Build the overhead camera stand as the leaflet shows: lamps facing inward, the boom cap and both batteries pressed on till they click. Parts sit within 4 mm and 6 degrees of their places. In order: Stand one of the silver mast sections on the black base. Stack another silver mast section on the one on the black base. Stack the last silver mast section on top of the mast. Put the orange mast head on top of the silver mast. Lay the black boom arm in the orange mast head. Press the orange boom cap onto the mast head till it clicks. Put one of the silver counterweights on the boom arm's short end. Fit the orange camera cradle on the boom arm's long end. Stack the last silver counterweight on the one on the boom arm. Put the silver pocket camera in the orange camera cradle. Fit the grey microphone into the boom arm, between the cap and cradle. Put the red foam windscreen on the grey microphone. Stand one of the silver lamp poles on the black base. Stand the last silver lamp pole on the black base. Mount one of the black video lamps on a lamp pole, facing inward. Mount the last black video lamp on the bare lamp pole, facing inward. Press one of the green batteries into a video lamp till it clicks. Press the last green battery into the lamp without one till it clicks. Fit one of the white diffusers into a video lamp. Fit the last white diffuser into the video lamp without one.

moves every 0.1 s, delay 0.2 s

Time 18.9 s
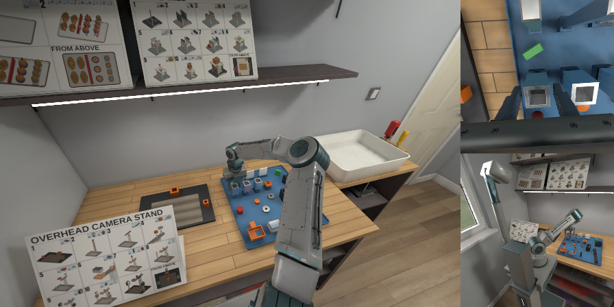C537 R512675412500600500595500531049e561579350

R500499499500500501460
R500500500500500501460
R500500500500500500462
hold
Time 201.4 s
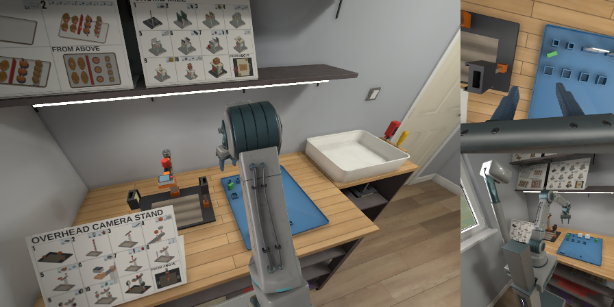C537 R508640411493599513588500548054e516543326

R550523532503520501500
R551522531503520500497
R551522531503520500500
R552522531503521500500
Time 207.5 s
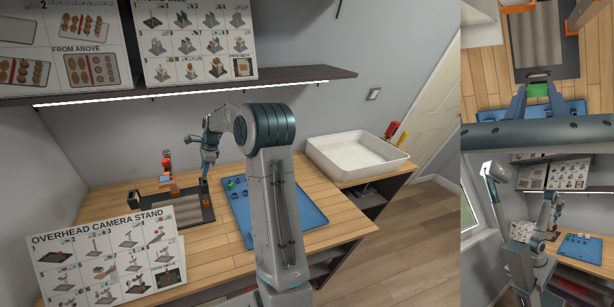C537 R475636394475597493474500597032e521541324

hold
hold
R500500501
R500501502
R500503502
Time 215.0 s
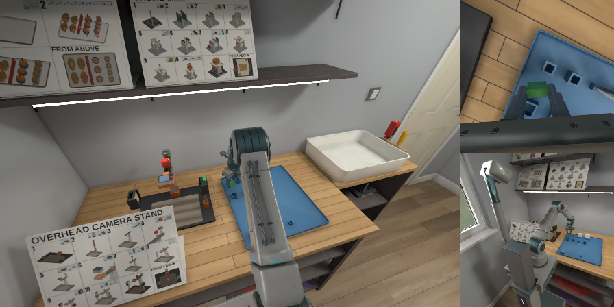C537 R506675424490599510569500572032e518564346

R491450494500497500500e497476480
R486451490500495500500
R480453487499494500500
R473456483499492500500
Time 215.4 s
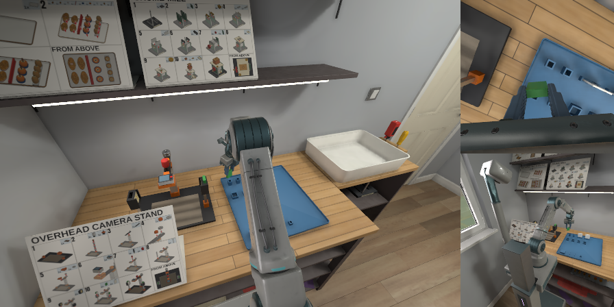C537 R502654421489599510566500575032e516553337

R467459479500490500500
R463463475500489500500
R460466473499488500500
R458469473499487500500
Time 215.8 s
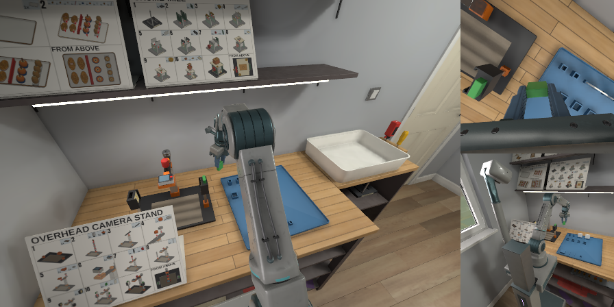C537 R488635413488599508555500584032e513545327

R456471473500487500500
R456471472500487500500
R456471472500487500500
R456472472500486500500
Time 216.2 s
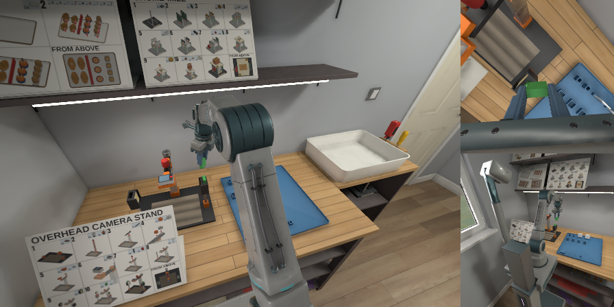C537 R469622400487599505537500593032e510539318

R454475473500486500500
R450484475500486500500
R447493477500485500500
R445503480499485500500
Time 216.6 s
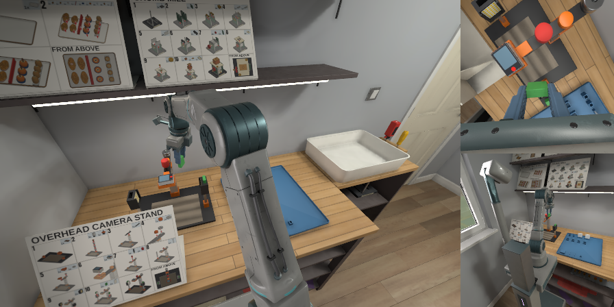C537 R445611388486599502514500599032e504538314

R445509482500485500500
R444514484500485501500
R445516485500486501500
R447519486500486500500
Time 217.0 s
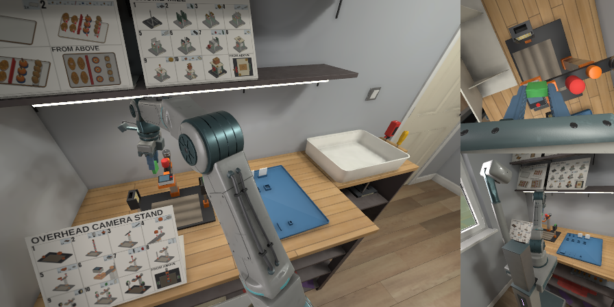C537 R424615380486599499494500600032e493545317

R450523487500487500500
R462530490500490501500
R476535494500494501500e480519503
R489533497500497501500
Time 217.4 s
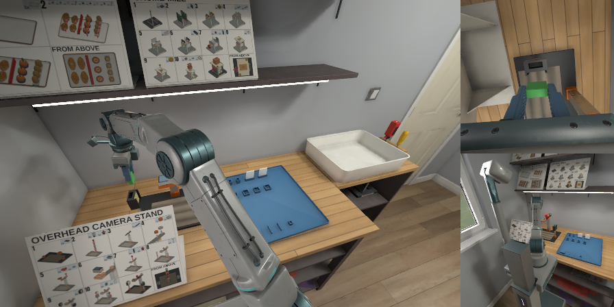C537 R403626375487599496475501597032e480557322

R496526499
R500513500
R501503500
R501500500
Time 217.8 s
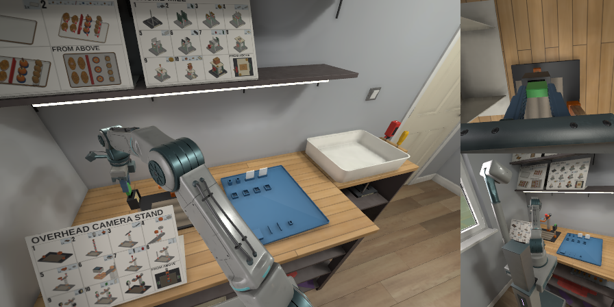C537 R400637374486599496473500596032e476561322

hold
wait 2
R500500499
R500502499
R500504499
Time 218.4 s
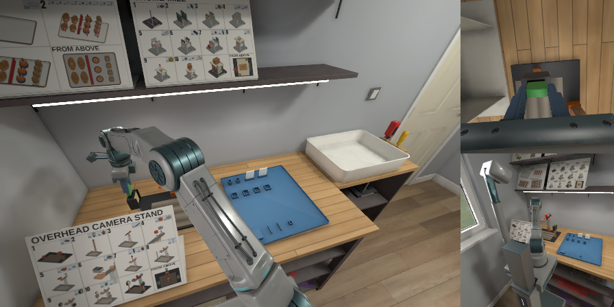C537 R400637374486599496473500596032e476561322

R501505499
R501504499
R500504499
R500505500
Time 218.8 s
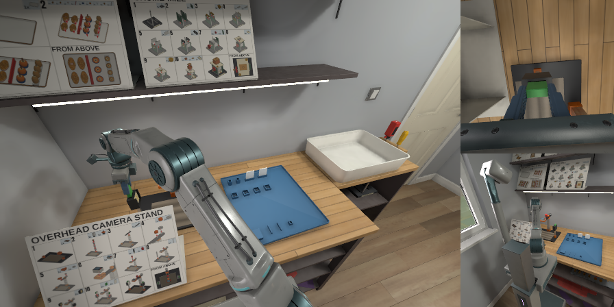C537 R400639373486599496473500596032e476561322

R500506500
R501506500
R501505500
R500506500
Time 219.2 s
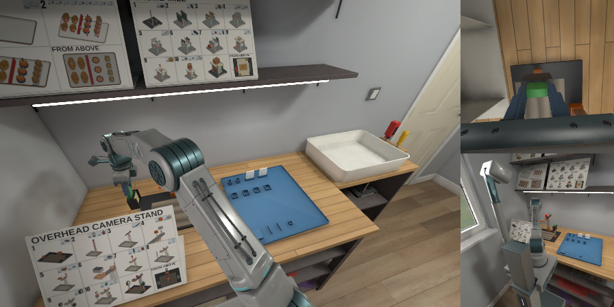C537 R400641373486599496473500596032e476561323

R500507500
R500508500
R500506500
R500508500
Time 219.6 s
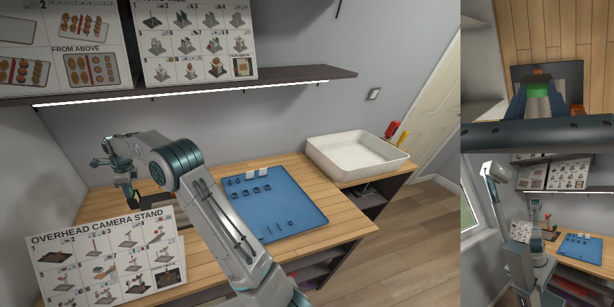C537 R400643373486599496473500596032e476562323

R500510500
R500511500
R500511501
R500510501
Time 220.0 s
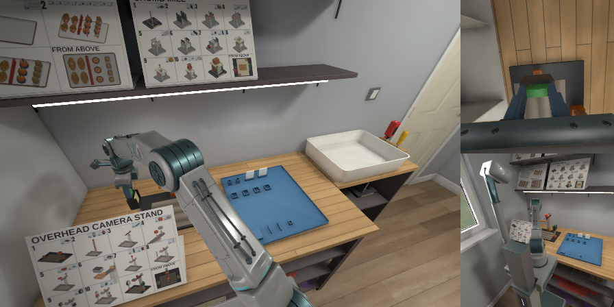C537 R400645373486599496473500596032e475563323

R500512501
R500513501
R499501501
R500501500
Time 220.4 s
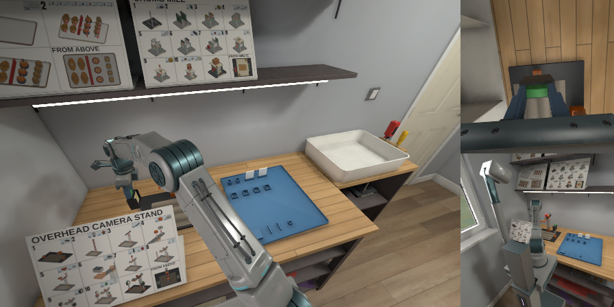C537 R399645374485599496473500596032e475563324

hold
hold
hold
hold
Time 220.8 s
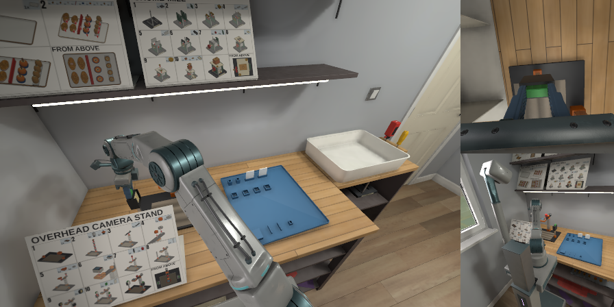C537 R400645374486599496473500596032e475563323

hold
R500500500
hold
hold
hold
R500500500500500500512
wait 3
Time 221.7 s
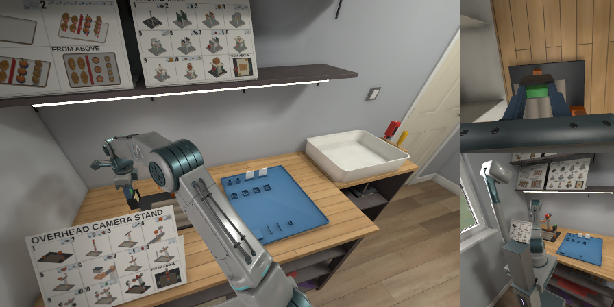C537 R400645373486599496473500596044e475563323

hold
hold
R502488500
R505476500
R515465502501504499500
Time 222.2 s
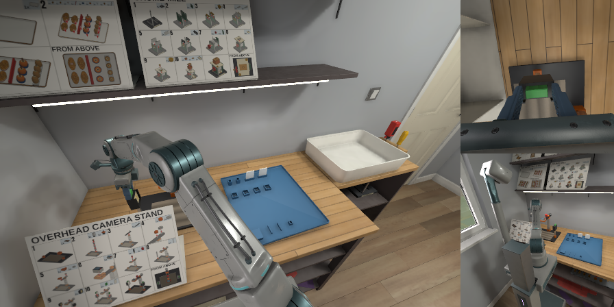C537 R401642373486599496473500596044e476562323

R527462505500508499503
R541466508500512499500
R552474510500514499500
R557480512500516498500
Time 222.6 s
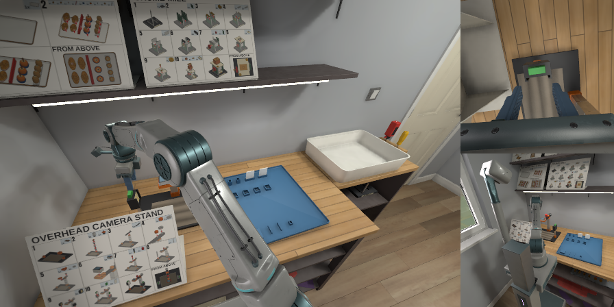C537 R411628376487599498484500599047e484552319

R557484514500517498503
R557489516500517498500
R557493519499517498500
R557499523499518498500
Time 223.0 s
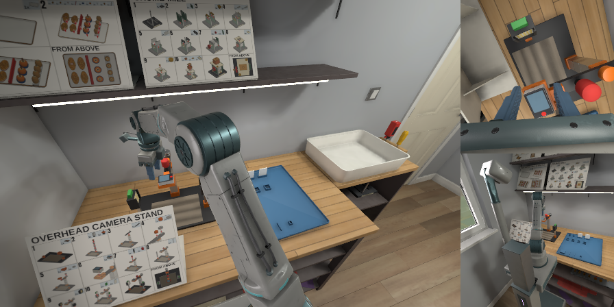C537 R436621382489599501509500600050e497541314

R555506526499518498503
R551513529500517498500
R547519531500516498500
R543525533499515499500
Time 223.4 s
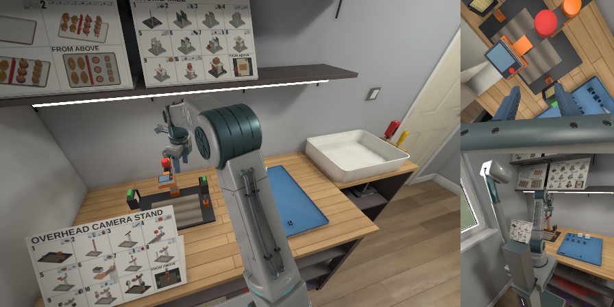C537 R460623393492600503535500594053e505539316

R541529535499515499503
R541530534499515498500
R541529533500515498500
R542528533500516499500
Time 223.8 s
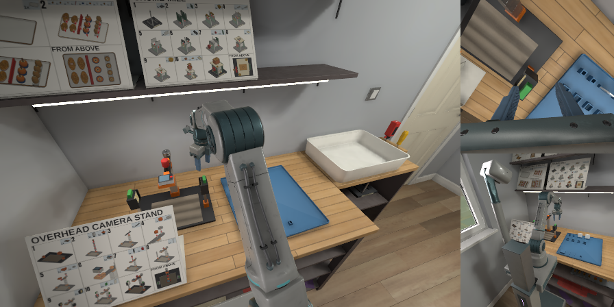C537 R479635407495600502555501583056e508546326

R544527532500516499503
R545525531499516499500e507524526
R546524530499516499500
R547523530499516499500
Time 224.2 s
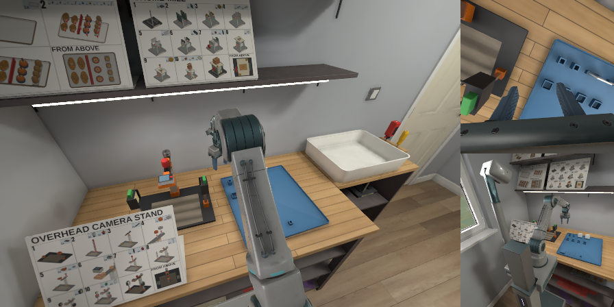C537 R498647421497600502574500567059e511555338

R549522530500517499503
R549521529500517499500
R548521527499516499500
R543525524499514499500
